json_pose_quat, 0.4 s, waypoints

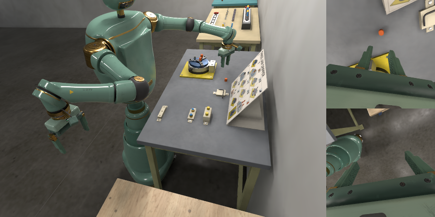R 162 -579 274, 0 0 -100, 0 -100 0, 110. L 500 420 126, -1 0 -100, -47 -88 1, 38. Base. Camera 734 -872 805, -40 67 -63, 89 44 -10
{"right": {"position": [0.162, -0.579, 0.274], "rotation": [0.000, 1.000, 0.000, 0.000], "gripper": 0.110}, "left": {"position": [0.500, 0.420, 0.126], "rotation": [0.001, 0.970, -0.241, -0.005], "gripper": 0.038}, "base": [0.000, 0.000, 0.000]}

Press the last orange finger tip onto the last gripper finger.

{"left": {"position": [0.518, 0.414, 0.068], "rotation": [-0.001, 0.981, -0.192, 0.000]}}
